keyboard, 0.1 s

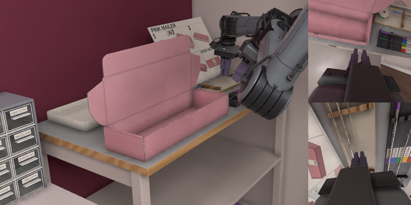R 284 407 1636, -8 99 6, 76 10 -65, 6. L 253 315 1206, -44 82 36, 63 0 78, 14. Base. Camera 464, -2 31 95, 100 5 0

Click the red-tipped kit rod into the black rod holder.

R> r1 w1 z2
